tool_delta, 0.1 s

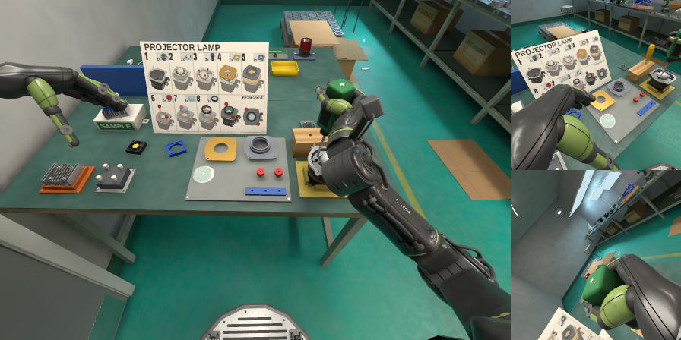R 157 264 442, -44 -1 90, 90 1 44, 10, tips 15 30 123, 21 58 124, 5 51 124, -13 56 121, -27 73 109. L -297 267 337, 54 82 -21, -35 -1 -94, 96, tips 15 12 123, 21 -106 124, 4 -106 125, -13 -107 122, -28 -104 102. Base. Head -1 51. Camera 554, 0 78 63, 100 0 0

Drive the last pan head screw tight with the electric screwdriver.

R494499500500500500490t500525492i499487496m500498499r501496499l501499500 L502501500 B500500500
